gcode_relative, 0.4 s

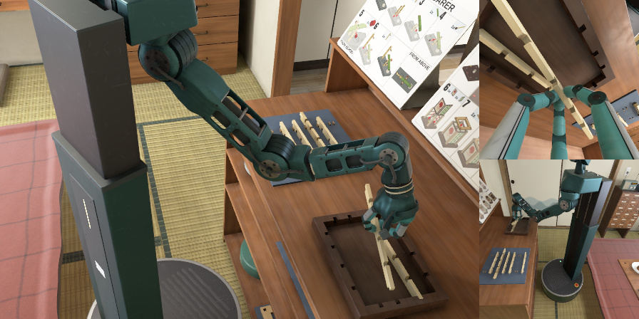R 350 -470 870, 15 20 -97, 13 97 22, 3, tips 0 -6 151, 14 8 152, -6 3 152. Base. Camera -449 -806 1724, 53 56 -64, 75 -66 4

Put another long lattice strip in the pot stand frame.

G91 G1 X-8.2 Y-1.5 Z-37.5 A-10.3 B3.8 C7.3 S23.9
